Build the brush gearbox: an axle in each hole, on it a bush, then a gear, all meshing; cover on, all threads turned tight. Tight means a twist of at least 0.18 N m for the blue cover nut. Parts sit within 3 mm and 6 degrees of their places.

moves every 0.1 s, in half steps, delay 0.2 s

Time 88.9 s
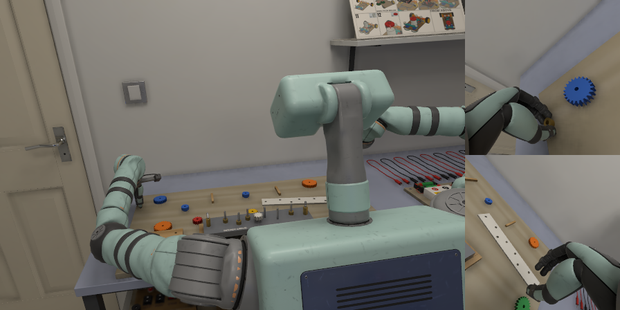C520 R575593461500600500488500599024t513521604i520558605m506558605e650554415 L409628493500600500537500407010t512472605i520450606m505450605e422601399

Lt501492497i499504498m500502498
Lt501487496i499506498m500503498
L503494496t501486496i498506498m500504498
L507478495t501487496
L519460490t501489496i498507498m499505498
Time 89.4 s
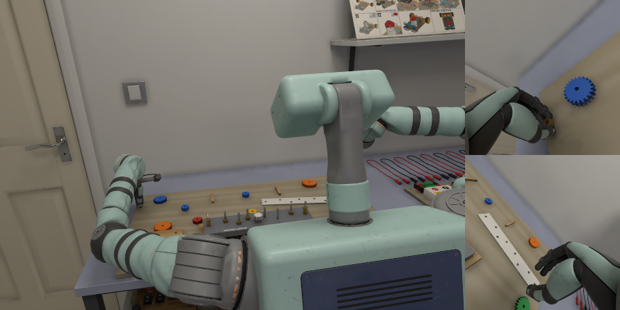C520 R575593461500600500488500599024t513521604i520558605m506558605e650554415 L409628493500600500537500407007t513471605i520451606m506451605e423601399

L550454476
L580456460500498500500
L596466453
L600472452
L602478452500498498500
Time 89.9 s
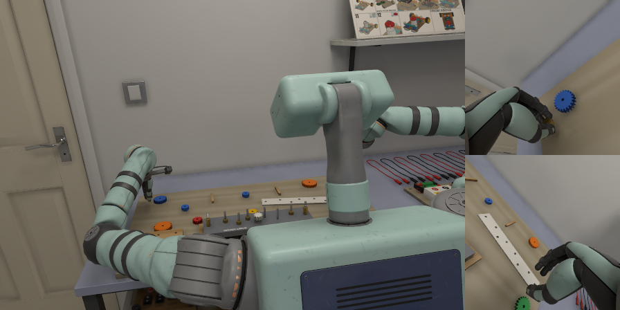C520 R575593461500600500488500599024t513521604i520558605m506558605e650554415 L422619487499600500537500407007t513470604i520451606m505451605e420600396

L602478452
L602478452
L602478452
L602478452
L602478452498498500500t500489497
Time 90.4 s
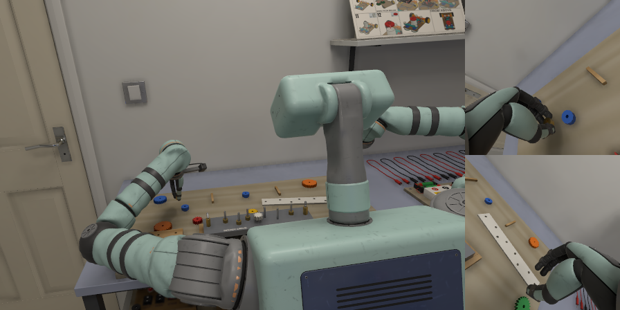C520 R575593461500600500488500599024t513521604i520558605m506558605e650554415 L450614475499600501538501408007t513470604i520451606m505451605e419598395

L602478452
L604478452e533466546
L604476450498500498500e541458548
L602476452e547446549
L602476452
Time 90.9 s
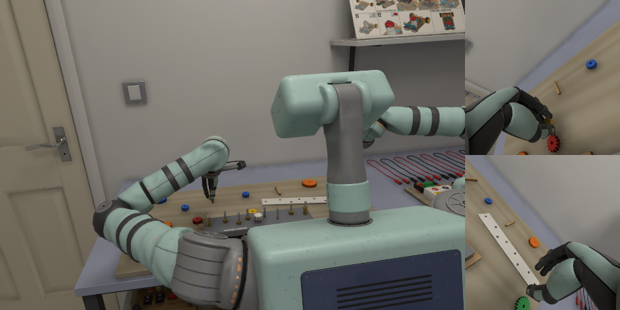C520 R575593461500600500489500599024t513521604i520558605m506558605e650554415 L478609463499600501539501408007t512470605i520451606m505451605e424589404

L603480450498498500500e562418546
L603482450e572402538
L598488453e577416533
L569504465e561448521
L537520481498500498500
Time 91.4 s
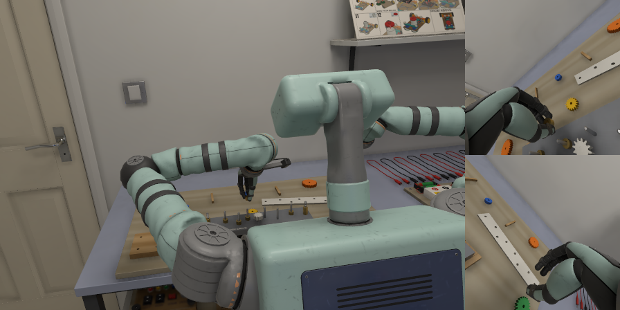C520 R575593461500600500489500599024t513521604i520558605m506558605e650553415 L506604451499600501540501409007t512470605i520451606m505451605e440568416

L512514492
L501504496
hold
hold
Lt499489496
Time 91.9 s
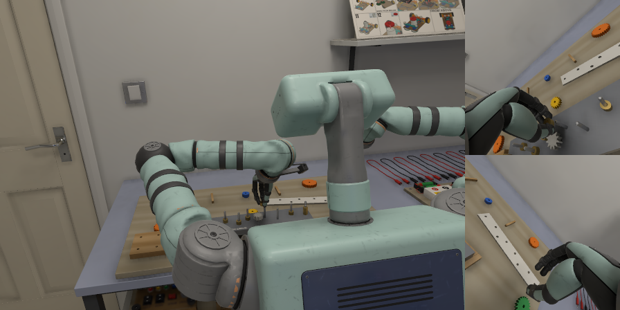C520 R575593461500600500488500599024t513521604i520558605m506558605e650553415 L513608448500600500540500409007t512470605i520451606m505451605e448561420

hold
L496498497
hold
hold
hold
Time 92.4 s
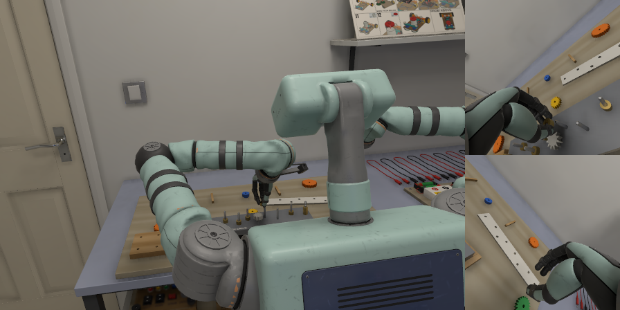C520 R575593461500600500488500599024t513521604i520558605m506558605e650553415 L513608447500600500540500409007t511470605i520451606m505451605e448561420

L504502501506500499500
L507508504513500499500
L505512503509500498500t502489496
L502512500
hold
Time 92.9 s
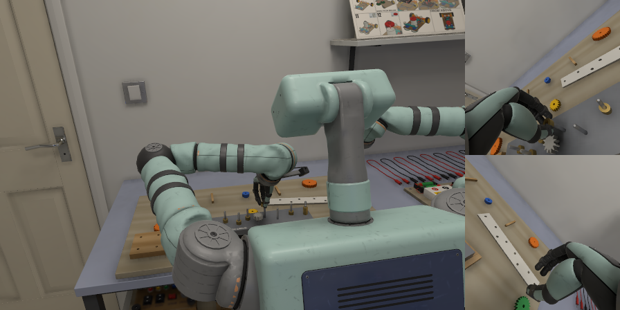C520 R575593461500600500488500599024t513521604i520558605m506558605e650553415 L514609448501600505540504409007t511470604i520451606m505451605e449562420

L499502496
hold
hold
R518494500500504500500 L501504496505500505500
R542492505500510500500 L501514496507500508500
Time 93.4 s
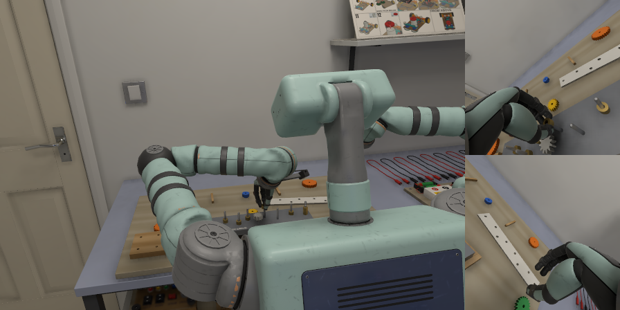C520 R575593461500600500488500599024t513521604i520558605m506558605e650553415 L514611449501600505540505409007t511470604i520451606m505451605e449564421

R571488511500516500500 L503522496505500507500
R593486515500522500500 L503530496t501492498i499505498m500504498
R603488516500524500500 L501526496502500500500t500497499i500502499m500501499
R597494514500524498500 L498518498t500501500i500499500m500499500
R574504509500518498500 Lt500501500
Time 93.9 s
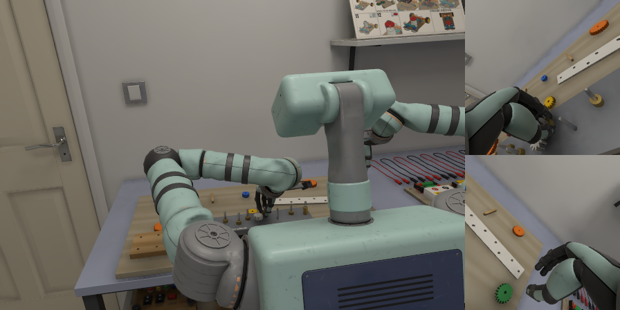C520 R593591465499600500502500600024t513521604i520558605m506558605e657555406 L515617448496600509540510409007t511470604i520451606m505451605e452565422

R544512505500510498500 Lt500502500i500498500m500498500
R520508504 Lt500503500i499498500m500498500
R504500501 L498498498t500507500i500493500m500494500
R498498498500500500500 L498482498t501510500i500491499m500492499e500498500
L502462502500502502500t502511501i500494500m500495500e500488498
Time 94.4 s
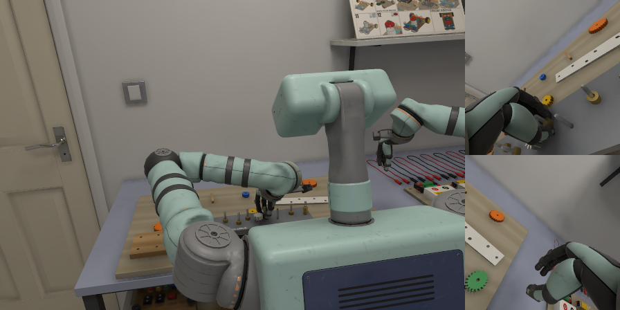C520 R608593467500600500513500599024t513521604i520558605m506558605e663557397 L515618448497600509540510409011t511471604i520448606m505448605e452567423

L523448519500510500500t501505501i500498500e510494502
L546446536498518500500t501500500i500501500m501500500e524510511
L563474552496522499500e540542523
L570506564496524499500e551570527
L574524567498524498500t500499500e558582525
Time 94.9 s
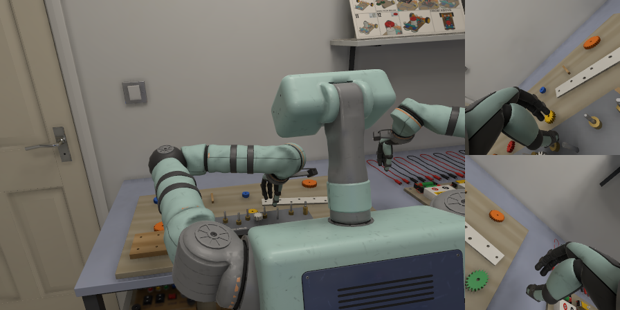C520 R608593467500600500513500599024t513521604i520558605m506558605e663557397 L522608454497600508531509405026t513480605i520442606m505442605e455565423

L572530564498522498500
L573532562498522498500
L573530562500524498500
L571534560500524498500
L568538557500522498500
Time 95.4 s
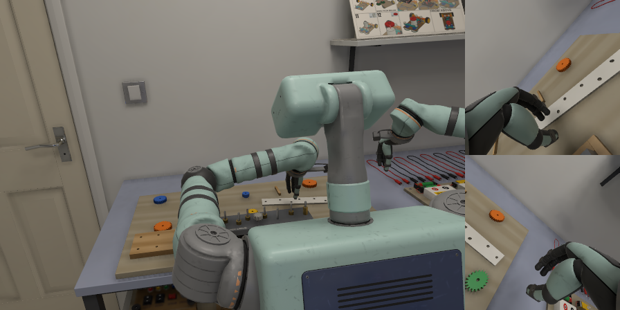C520 R607593467500600500513500599024t513521604i520558605m506558605e663557397 L542616473499600504511504401025t513479604i520442605m506442605e471582429

L549538541500516498500
L528530524502510498500
L511516508
L502504500
hold
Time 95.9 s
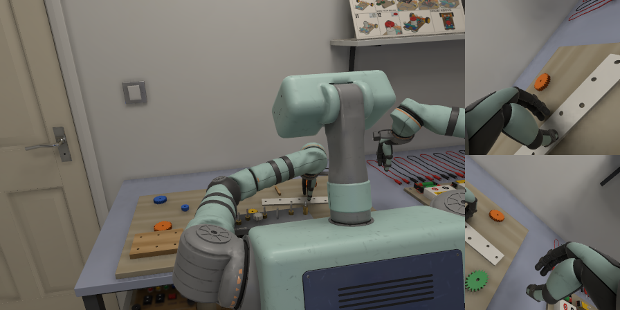C520 R608594467500600500513500599024t513521604i520558605m506558605e663557397 L555625485499600503496503400025t513479604i520442605m506442605e486591429

R498496498
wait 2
R496496497
hold
R496496499
hold
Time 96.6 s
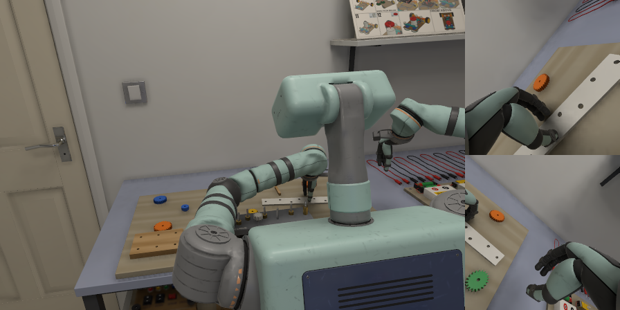C520 R607593467500600500513500599024t513521604i520558605m506558605e663557397 L555626485500600504496504400025t513479604i520442605m506442605e486591429

R498496498
hold
Lt500501500i500499500m500501500
Lt500507502i499491502m499507497
Lt500518502i497480502m499516482
Lt500526500i494474499m499520467
Lt500524497i494479496m499513465
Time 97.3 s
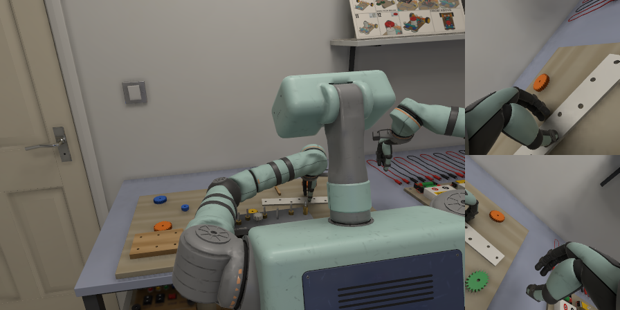C520 R607593467500600500513500599024t513521604i520558605m506558605e662557397 L555626485500600504496504400027t513481605i520440606m505444604e486591429

Li497488497m501505476
Li498494498m501501492
Lm501500496
hold
Lt500492500i499506501
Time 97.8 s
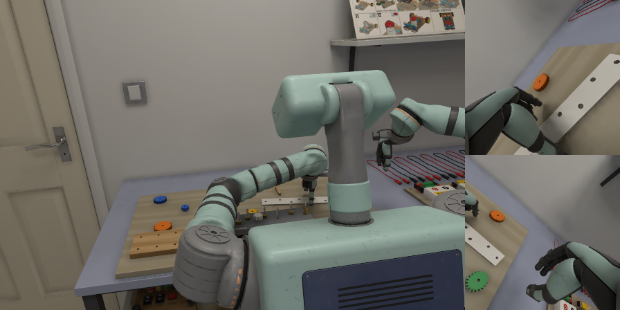C520 R607593467500600500513500599024t513521604i520558605m506558605e662557397 L555626485500600504496504400059t513509604i514412604m505464565e486591429

L498496498500502500500t500488496i499511498
Lt500485490i500511495
Lt500488487i500511488
Lt500494496i500505497
Lt500495501i500507498m500500498
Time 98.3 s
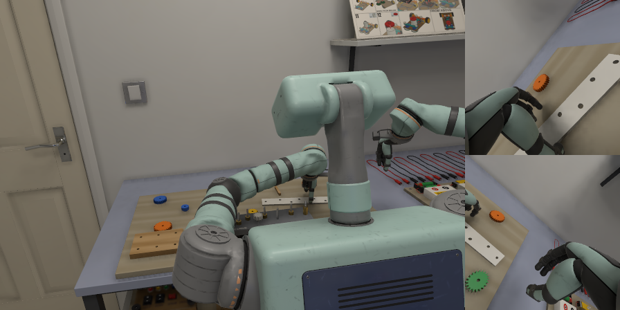C520 R607593467500600500513500599024t513521604i520558605m506558605e662557397 L555626486500600503495503400040t513496598i513424601m505463563e486591429

Lt500499498i500502496m500500499
Lt500499499i500502499
L499504496t500494499i501505500m500500498
L497516495t500501498i500500497m500500501
L496524497t500500497i500500495
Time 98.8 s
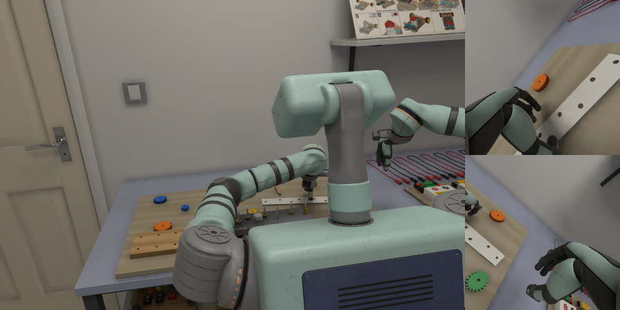C520 R607593467500600500513500599024t513521604i520558605m506558605e662557397 L555626486500600503495503400031t513490594i513430596m505463562e486591429

L498528498t500501497i500499496
L498520498500498498500t500498498i500502498
Lt500497499i500505500
L496502497500500500500t501495500
Lt501495500i501505500
